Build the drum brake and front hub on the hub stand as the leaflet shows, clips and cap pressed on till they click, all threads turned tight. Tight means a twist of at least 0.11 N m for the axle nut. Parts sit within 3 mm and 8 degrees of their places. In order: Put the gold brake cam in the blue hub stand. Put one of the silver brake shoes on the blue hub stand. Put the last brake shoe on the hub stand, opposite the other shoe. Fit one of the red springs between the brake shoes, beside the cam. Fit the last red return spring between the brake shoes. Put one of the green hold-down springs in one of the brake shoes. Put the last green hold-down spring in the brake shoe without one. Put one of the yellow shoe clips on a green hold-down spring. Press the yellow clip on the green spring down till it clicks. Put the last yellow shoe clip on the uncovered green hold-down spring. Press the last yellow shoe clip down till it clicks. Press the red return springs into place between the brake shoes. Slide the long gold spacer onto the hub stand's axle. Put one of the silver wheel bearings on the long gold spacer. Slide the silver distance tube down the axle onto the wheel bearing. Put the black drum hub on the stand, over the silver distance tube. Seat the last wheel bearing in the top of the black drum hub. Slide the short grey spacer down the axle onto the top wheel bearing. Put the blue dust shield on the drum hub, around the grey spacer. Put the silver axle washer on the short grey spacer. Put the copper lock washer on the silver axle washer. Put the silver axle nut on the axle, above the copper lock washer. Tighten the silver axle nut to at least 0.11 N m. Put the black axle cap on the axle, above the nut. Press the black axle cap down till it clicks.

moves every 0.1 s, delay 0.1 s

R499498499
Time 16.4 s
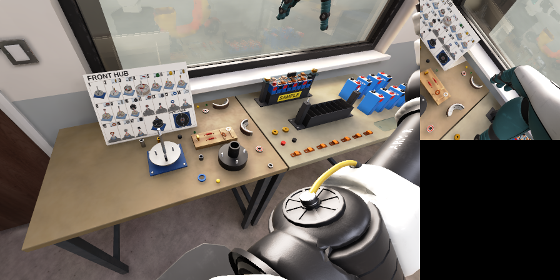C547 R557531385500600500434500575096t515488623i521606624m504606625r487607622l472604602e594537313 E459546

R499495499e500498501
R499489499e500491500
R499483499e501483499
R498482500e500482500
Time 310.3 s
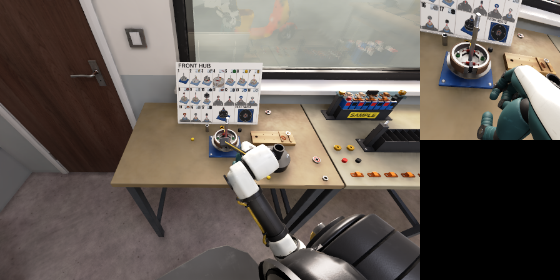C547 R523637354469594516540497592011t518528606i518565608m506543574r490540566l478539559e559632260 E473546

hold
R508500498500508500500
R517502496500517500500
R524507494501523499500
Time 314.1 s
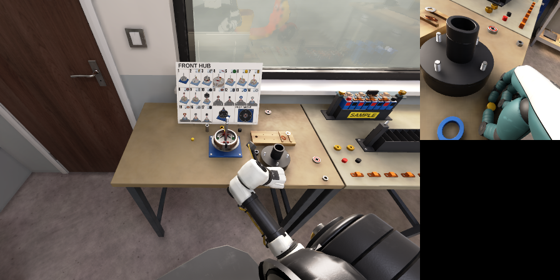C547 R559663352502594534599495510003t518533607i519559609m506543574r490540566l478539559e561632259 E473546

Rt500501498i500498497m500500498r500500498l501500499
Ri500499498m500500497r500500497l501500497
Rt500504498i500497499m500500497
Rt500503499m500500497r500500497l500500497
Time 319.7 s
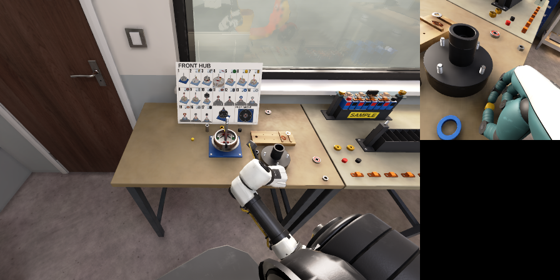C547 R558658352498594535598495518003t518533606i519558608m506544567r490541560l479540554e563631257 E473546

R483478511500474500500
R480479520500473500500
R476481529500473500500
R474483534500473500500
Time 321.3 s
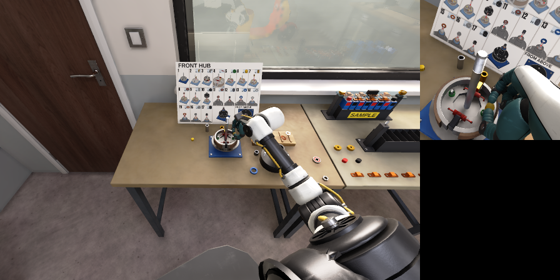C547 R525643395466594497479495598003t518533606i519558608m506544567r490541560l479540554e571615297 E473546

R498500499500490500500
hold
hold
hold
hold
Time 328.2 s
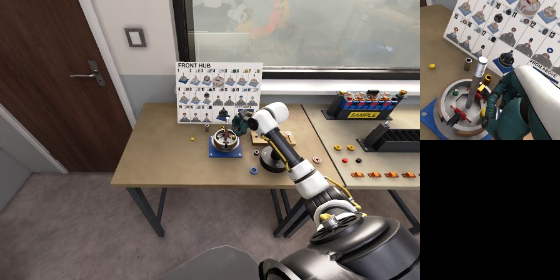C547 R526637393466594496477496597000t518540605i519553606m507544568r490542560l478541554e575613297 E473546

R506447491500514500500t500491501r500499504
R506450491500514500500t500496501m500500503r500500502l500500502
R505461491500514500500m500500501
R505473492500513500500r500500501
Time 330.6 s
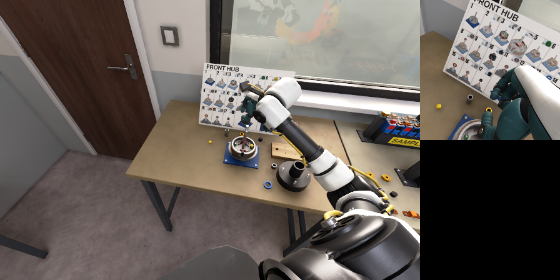C547 R530612389466594507506495600011t518529607i517566608m506543574r490540566l479539560e585603299 E473546

B503466570
B502470562
B501474552
B501481539
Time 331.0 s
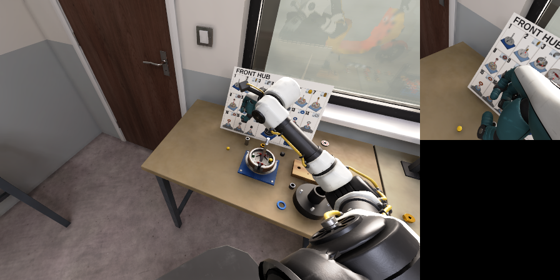C547 R530612388466594507506495600011t518529607i517566608m506543574r490540566l479539560e584603299 E473546

R498498498500500500500 B501488524
B500495510
hold
hold
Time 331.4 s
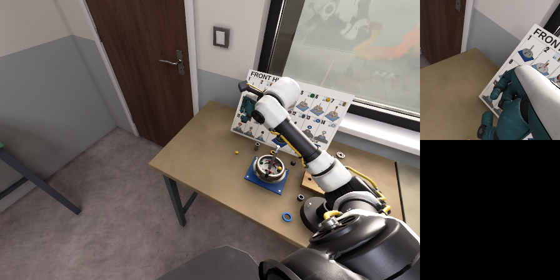C547 R529612388466594507506495600011t518529607i517566608m506543574r490540566l479539560e584604298 E473546

hold
hold
hold
hold
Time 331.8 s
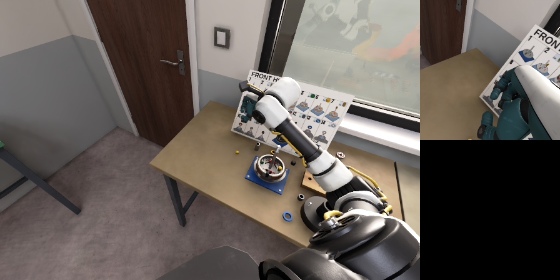C547 R530612389466594507506495600011t518529607i517566608m506543574r490540566l479539560e585603299 E473546

hold
hold
R500510496500505500500
R502524493500510500500
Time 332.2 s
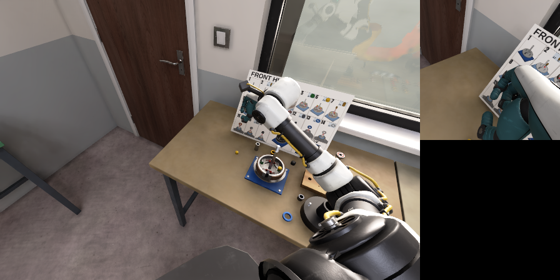C547 R530612389466594507506495600011t518529607i517566608m506543574r490540566l479539560e585603299 E473546

R502538491500512500500
R501546492500511500500
R501552493500511499500
R501552493500510499500
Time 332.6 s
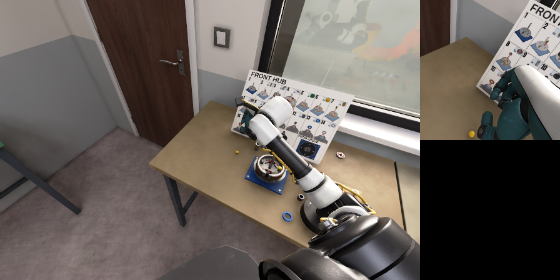C547 R531630386467594512523495597011t518529607i517566608m506543574r490540566l479539560e576617288 E473546

R501551493500509500500
R501550494500509500500
R501540495501508499500
R500528495501506499500
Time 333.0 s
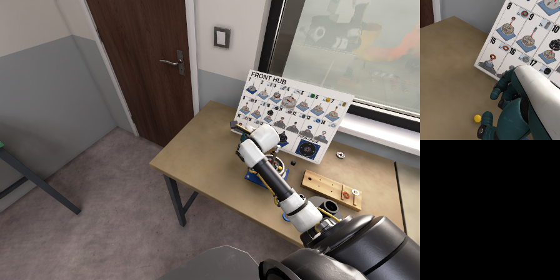C547 R532651384469594516536496593011t518529607i517566608m506543574r490540566l479539560e567626278 E473546

R500514497
R499503499500501500500
hold
hold
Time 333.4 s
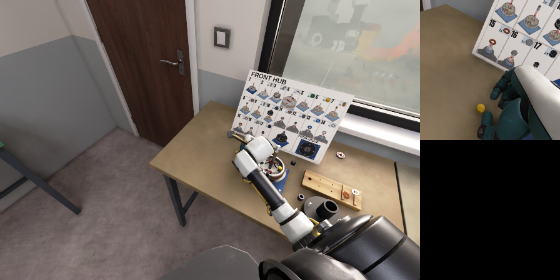C547 R533657383471594518539495592011t518529607i517566608m506543574r490540566l479539560e565627277 E473546

hold
hold
R500498500
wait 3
R495503502
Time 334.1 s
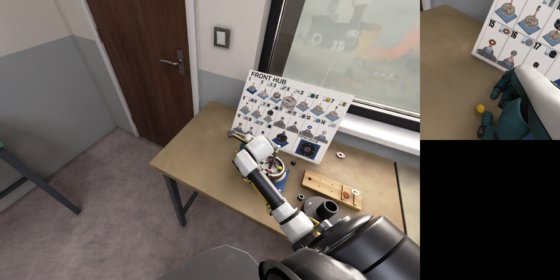C547 R533657383471594518539495592011t518529607i517566608m506543574r490540566l479539560e565627277 E473546

R491507505
R492509504
R496508502
R499508500
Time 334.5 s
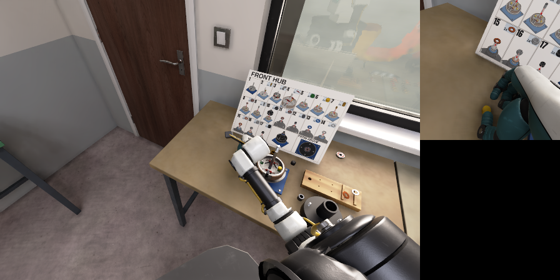C547 R530660385471594518539495592011t518529607i517566608m506543574r490540566l479539560e561629277 E473546

R499507500
hold
R499500499
hold
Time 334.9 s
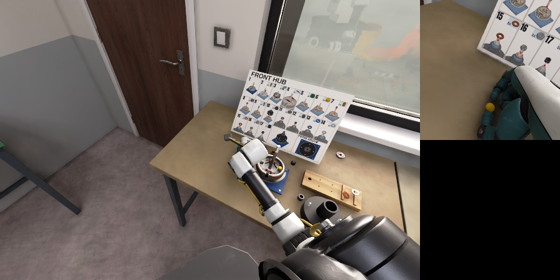C547 R530663385471594518539495592011t518529607i517566608m506543574r490540566l479539560e559629277 E473546

Rt500505500i501495500
hold
Ri501495500
Ri500495500
Rt500501500i500495500
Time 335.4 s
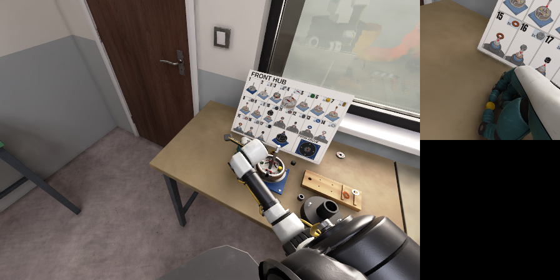C547 R530663385471594518539495592004t518533607i518561608m506543574r490540566l479539560e560629277 E473546

Rt500498500i500499500
Rt500500498i500499498m500500499r500500499l500500499
Ri500499498m500500497r500500497l500500497
Rt500503499i500497499
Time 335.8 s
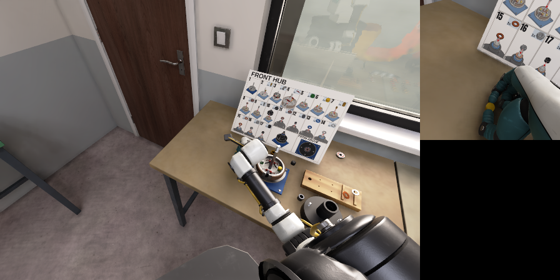C547 R530663385471594518539495592004t518532606i518559607m506543573r490540566l479539559e560629277 E473546

Rm500500497r500500497l501500497
Rm500500497r500500497l501501498
Rm500500497
Rt500503499i500497499m500500497r500501498l500501499
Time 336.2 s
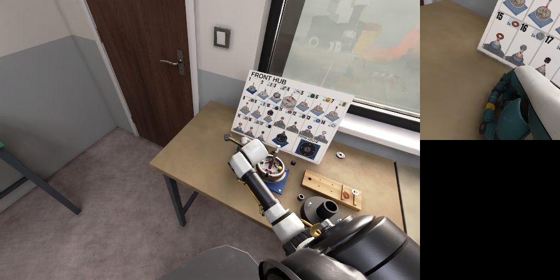C547 R530663385471594518539495592002t517533606i518558608m506544569r490540562l479540555e560629277 E473546

Rl500501499
Rr500501498
R500500500
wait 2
R499500499
hold
R499498499
R497490498500497500500
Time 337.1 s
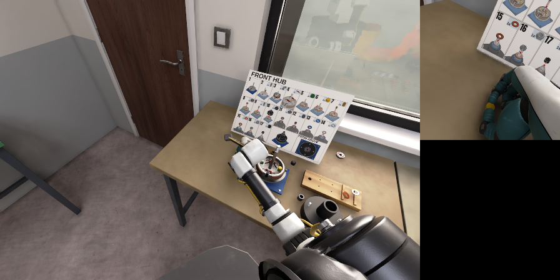C547 R530663385471594518539495592002t518534606i518558608m506543567r490541559l479541554e560629277 E473546

R494479497500493500500
R492469496500485500500
R490465495500477500500
R493468494500473500500
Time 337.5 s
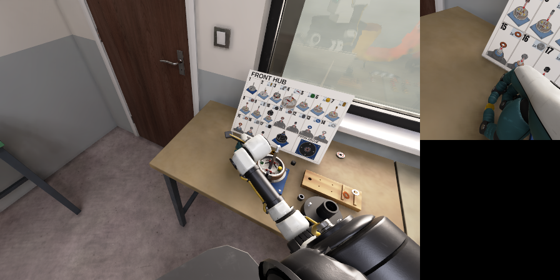C547 R529656384469594514529495596002t517534606i518558608m506543567r490541559l479541554e564627278 E473546

R496473494500472500500
R501479494500471500500
R504483495500470501500
R507486495499471501500
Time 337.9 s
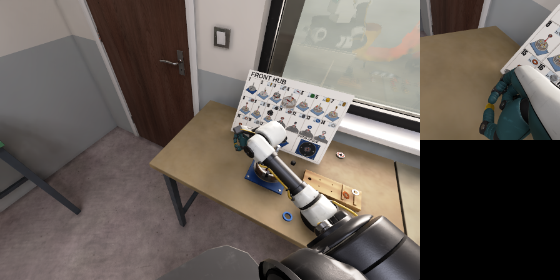C547 R527645381466594501489495599002t517534606i518558608m506543567r490541559l479541554e581616284 E473546

R509489495499471500500
R511492494500471500500
R513493494500472501500
R515494494500472501500
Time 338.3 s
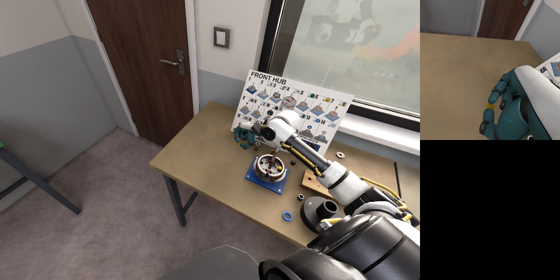C547 R530641378469594486449496586002t517534606i518558608m506543567r490541559l479541554e593601291 E473546

R516496492500471500500
R516498490500471500500
R516500489500472500500
R517501486500471501500
